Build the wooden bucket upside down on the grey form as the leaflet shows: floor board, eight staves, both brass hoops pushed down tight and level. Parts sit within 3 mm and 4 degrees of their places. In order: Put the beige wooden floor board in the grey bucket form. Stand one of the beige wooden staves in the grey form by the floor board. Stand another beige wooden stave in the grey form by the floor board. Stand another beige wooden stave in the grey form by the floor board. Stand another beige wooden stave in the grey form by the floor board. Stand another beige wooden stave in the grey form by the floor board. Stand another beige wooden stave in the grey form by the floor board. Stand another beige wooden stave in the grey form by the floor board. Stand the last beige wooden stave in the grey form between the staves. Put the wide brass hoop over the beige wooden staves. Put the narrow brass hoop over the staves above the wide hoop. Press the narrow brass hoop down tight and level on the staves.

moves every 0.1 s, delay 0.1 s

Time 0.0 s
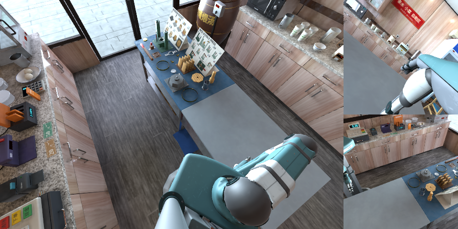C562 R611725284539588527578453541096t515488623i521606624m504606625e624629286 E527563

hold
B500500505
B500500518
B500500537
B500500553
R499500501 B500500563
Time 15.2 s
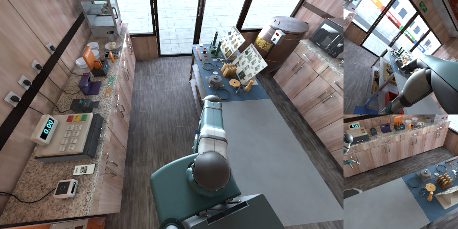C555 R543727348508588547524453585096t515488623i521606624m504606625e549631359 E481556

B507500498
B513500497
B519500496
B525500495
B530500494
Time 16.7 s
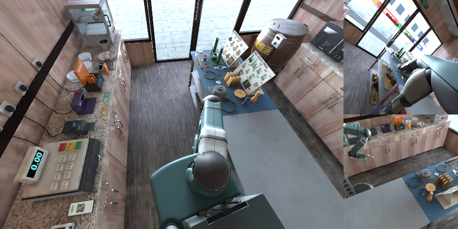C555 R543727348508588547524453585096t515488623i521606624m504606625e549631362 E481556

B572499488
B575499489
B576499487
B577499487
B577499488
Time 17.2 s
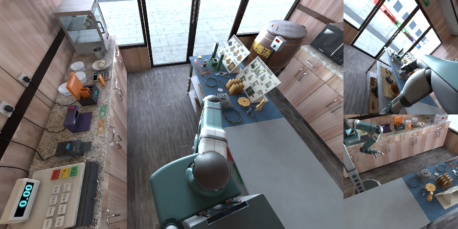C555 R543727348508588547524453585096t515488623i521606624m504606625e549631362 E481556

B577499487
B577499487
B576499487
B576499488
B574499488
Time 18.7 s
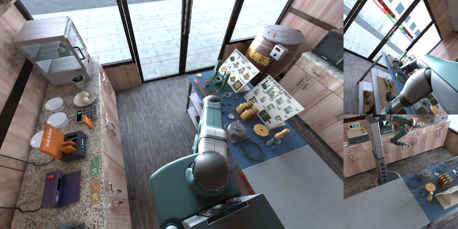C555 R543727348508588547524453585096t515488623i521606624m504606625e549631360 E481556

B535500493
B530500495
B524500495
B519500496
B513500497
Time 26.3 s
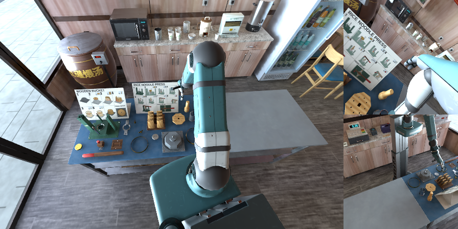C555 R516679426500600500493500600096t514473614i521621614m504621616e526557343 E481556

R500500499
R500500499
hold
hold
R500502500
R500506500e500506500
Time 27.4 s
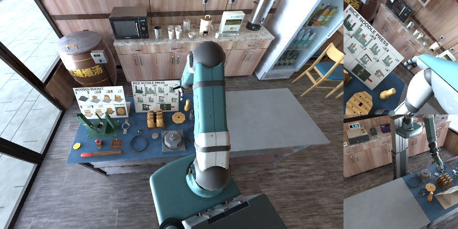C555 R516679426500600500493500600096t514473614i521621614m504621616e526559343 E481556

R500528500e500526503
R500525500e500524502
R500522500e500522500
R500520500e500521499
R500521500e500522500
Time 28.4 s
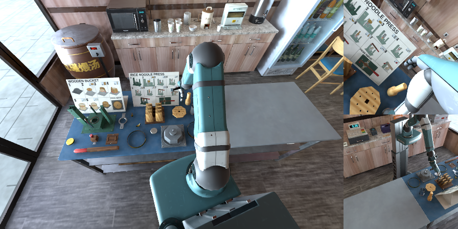C555 R515681426500600500493500600096t514473614i521621614m504621616e526559344 E481556

R500520500e500521500
R500519500e500520499
R500521500e500521500
R500521500e500521500
R500521500e500521500
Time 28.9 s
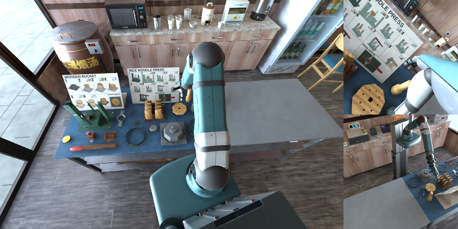C555 R515681426500600500493500600096t514473614i521621614m504621616e526559344 E481556

R500521500e500521500
R500522500e500522500
R500521500e500522500
R500522500e500522500
R501521500e500521500
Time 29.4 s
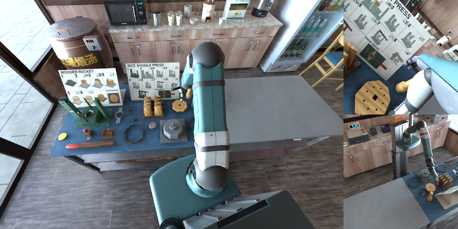C555 R515681426500600500493500600096t514473614i521621614m504621616e526559344 E481556

R501521500e500521500
R500520500e500521500
R500520500e500521500
R500520500e500520499
R500518500e500519498
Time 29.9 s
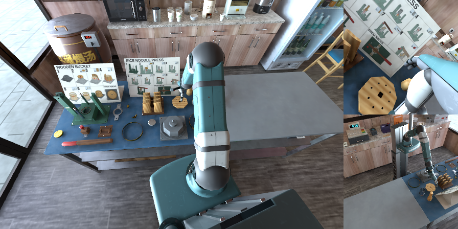C555 R516680426500600500493500600096t514473614i521621614m504621616e526559344 E481556

R500513500e500515497
R500508500e500510498
R500504500
hold
hold
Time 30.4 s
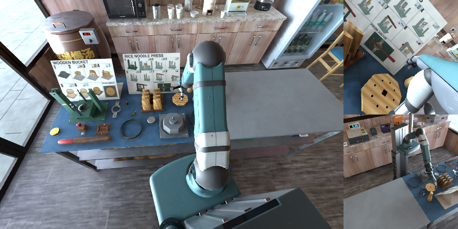C555 R516679426500600500493500600096t514473614i521621614m504621616e526557343 E481556

hold
R500517499
R500532499
R500537499
R500532500500499500500
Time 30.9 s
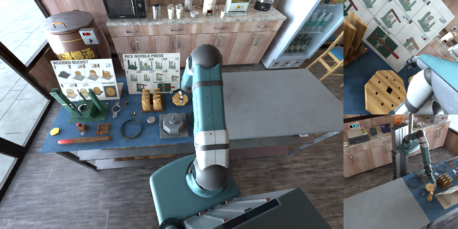C555 R516689426500600500493500600096t514473614i521621614m504621616e525564347 E481556

R500527499
R500523500
R500514500500500500500
hold
hold
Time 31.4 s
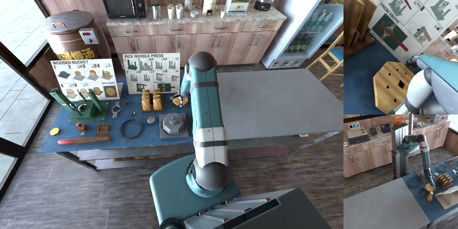C555 R516698426500600500492500600096t514473614i521621614m504621616e525570352 E481556

hold
hold
hold
R501500501
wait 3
Rt503500502i501495504m500494505
Rt504510507i501489505m500489504
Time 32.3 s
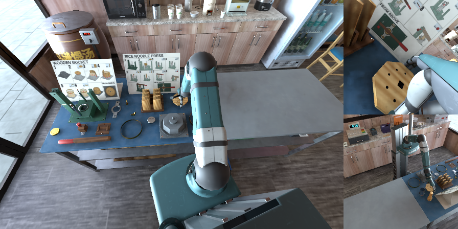C555 R516698426500600500492500600096t515473614i521621615m504621616e525570352 E481556

Rt504513507i501488505m500488503
Rt499512505i500487504m500488503
Rt499510504i500489504m500490503
Rt502507503i500489504m499490503
Rt502508502i500488503m499489502
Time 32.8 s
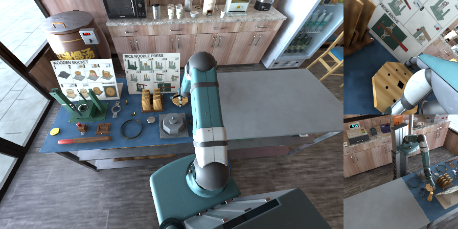C555 R516698426500600500492500600096t517479619i522609620m504609621e525570352 E481556

Rt496509502i500488503
Rt490513503
R500500500m500491501
hold
hold
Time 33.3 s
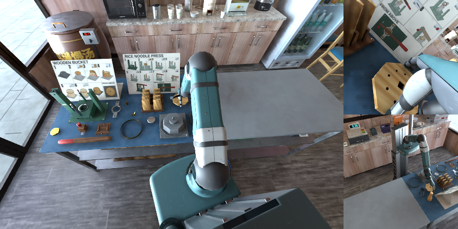C555 R516698426500600500492500600096t512481619i522608621m504609622e525570352 E481556

R499484497
R498468493
R496460482500500501500
R493463471
R490468462499500502500
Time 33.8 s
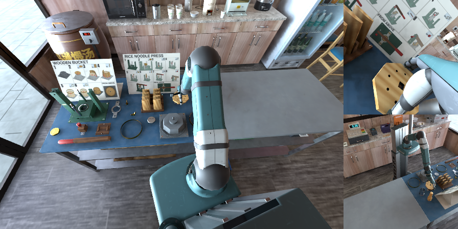C555 R515686421499600500492500600096t512481619i522608621m504609622e525557343 E481556

R488473455499501503500
R487478452499500503500
R487484453499500503500
R487492456498499502500
R488498458498499502500
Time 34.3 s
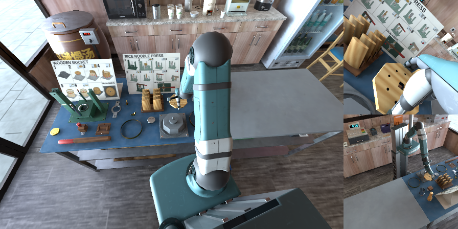C555 R509674398495600500493500600096t512481619i522608621m504609622e523543328 E481556

R488501460499499502500
R489504460499499502500
R489505461498498502500
R489505464499498502500
R492503477
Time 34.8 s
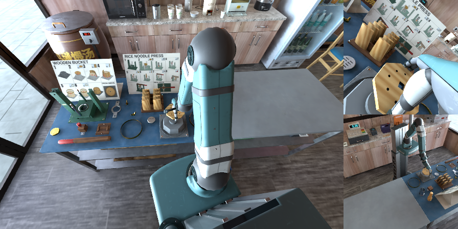C555 R503675377491600498490501599096t512481619i522608621m504609622e520539321 E481556

R497501491
R499500499499500500500
hold
hold
R499507500501501501500
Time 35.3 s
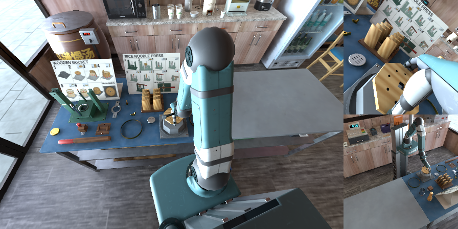C555 R502676373490599497489502599096t512481619i522608621m504609622e520539321 E481556

R499514499502502503500
R500516499502502502500
R500514499501502501500
R501512500501501501500
R500510500
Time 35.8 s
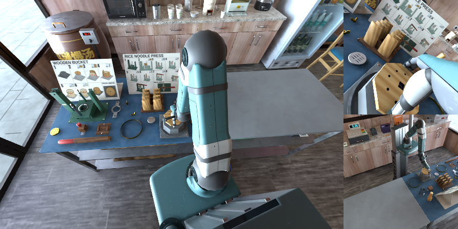C555 R501682373487599500492499600096t511481619i522608621m503609622e518545329 E481556

R500506500500500500500
R500502500
hold
hold
R499501500t509496499i501507496m500512497
Rt512491497i502513495m501513496
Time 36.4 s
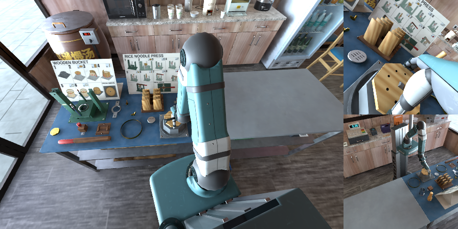C555 R502684373487599500492499600096t512481619i522609620m504609622e518546330 E481556

Rt512491497i502512495m501513496
Rt505493497i501510495m500505500
Rt496496498i500503499m500499503
Rt493497498i499497502
Rt494497498i499495504m500499502
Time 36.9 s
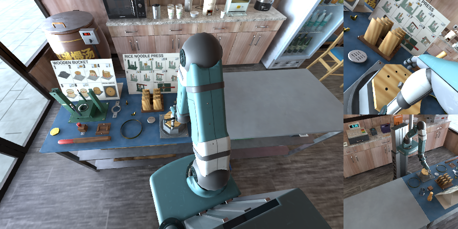C555 R501684373487599500492499600096t522474617i524624614m504622620e518546330 E481556

Ri499497502m500501501
Rm500502501
Ri500502499
Ri500501500m500501500
hold
R500496500i500502500
R500476500
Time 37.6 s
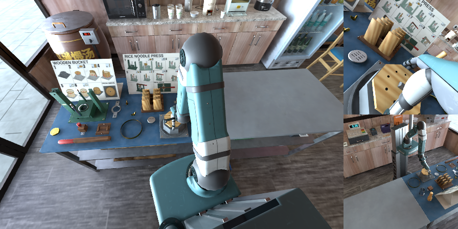C555 R501684373487599500492499600096t517471615i523621617m504623622e518546330 E481556

R500458500
R501465499
hold
hold
hold
